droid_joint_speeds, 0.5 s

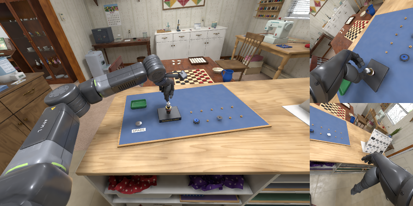R joints 9 130 28 120 111 -62 47, 428 -264 300, 0 0 -100, 100 0 0, 96, tips 15 -12 123, 21 106 124, 4 106 125, -13 107 122, -28 104 102. L joints 102 52 -83 94 64 -75 51, 622 286 136, 0 0 -100, -99 -13 0, 16, tips 16 -33 123, 23 -65 125, 6 -63 124, -10 -40 64, -21 -39 57. Torso joints 191. Base. Head 31 29. Camera 160 53 493, 66 46 -60, 52 -85 -8

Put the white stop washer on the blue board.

[0.00, 0.00, 0.00, 0.00, 0.00, 0.00, 0.00, 0.00, 0.000, 0.000, 0.000, 0.000, 0.000, 0.000, 0.000, 0.000, 0.000, 0.000, 0.000, 0.000, 0.000, 0.000, 0.000, -0.09, 0.01, -0.04, 0.02, -0.08, 0.10, 0.05, 0.85, -0.001, -0.013, 0.000, 0.001, 0.014, -0.001, 0.000, 0.010, 0.000, 0.000, 0.000, 0.000, -0.002, -0.002, -0.001, 0.000, 0.000, 0.000, 0.000, 0.00, 0.00]
